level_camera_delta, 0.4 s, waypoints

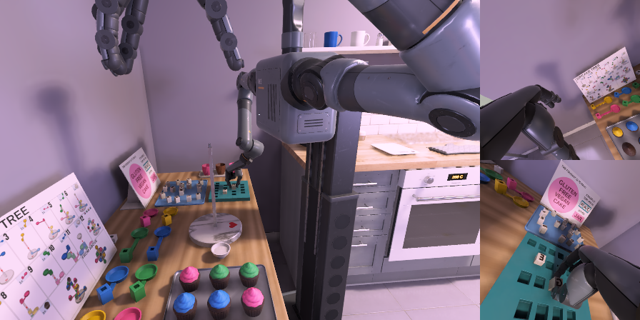R -48 505 1137, -1 100 0, -96 -1 27, 6, tips 16 31 123, 25 61 125, 6 45 64, -14 43 57. L -63 -22 281, 0 100 0, 97 0 23, 96, tips 17 13 122, 29 -106 123, 6 -107 125, -18 -107 121. Base. Camera 549, -1 31 95, 100 3 0

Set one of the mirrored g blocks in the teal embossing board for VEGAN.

R500503501500500500494t503510497i499489496m500500500r500500500 L500500500 B500500500
